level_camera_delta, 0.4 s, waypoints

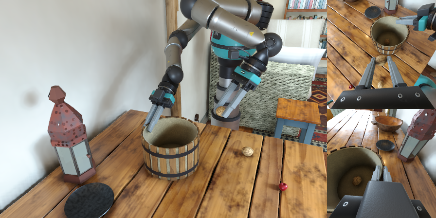R -78 429 662, -44 54 -71, -85 0 52, 10. L 161 356 628, -57 80 -18, -31 0 95, 34. Camera 543, -3 48 88, 100 6 0

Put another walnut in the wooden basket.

R500501500500500500497 L384539490498498506496
